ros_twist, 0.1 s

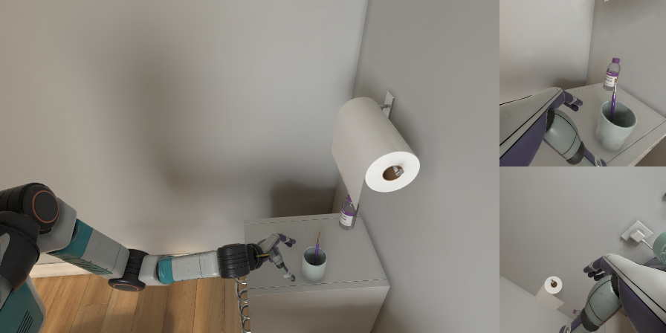R 617 -135 995, 7 100 6, 100 -7 -4, 93, tips 15 -10 122, 21 103 119, 4 105 123, -13 105 119, -28 102 98. L 625 282 677, 66 -9 -74, -14 -99 0, 93, tips 15 10 122, 23 -104 119, 6 -102 123, -8 -31 78, -18 -32 71. Camera 518 -248 1461, 1 77 -63, 100 -5 -5

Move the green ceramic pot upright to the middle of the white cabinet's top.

right_twist: {linear: {x: 0.000, y: 0.000, z: 0.000}, angular: {x: 0.00, y: 0.00, z: 0.00}}
right_gripper: {position: 0.093}
right_thumb: {thumb_x: 0.000, thumb_y: 0.000, thumb_z: 0.000}
right_index: {index_x: 0.000, index_y: 0.000, index_z: 0.000}
right_middle: {middle_x: 0.000, middle_y: 0.000, middle_z: 0.000}
right_ring: {ring_x: 0.000, ring_y: 0.000, ring_z: 0.000}
right_little: {little_x: 0.000, little_y: 0.000, little_z: 0.000}
left_twist: {linear: {x: 0.024, y: -0.003, z: -0.025}, angular: {x: 0.00, y: 0.00, z: 0.00}}
left_gripper: {position: 0.093}
left_thumb: {thumb_x: -0.005, thumb_y: -0.011, thumb_z: -0.002}
left_index: {index_x: 0.000, index_y: 0.000, index_z: 0.000}
left_middle: {middle_x: -0.001, middle_y: 0.012, middle_z: 0.001}
left_ring: {ring_x: 0.000, ring_y: 0.000, ring_z: 0.000}
left_little: {little_x: 0.000, little_y: 0.000, little_z: 0.000}
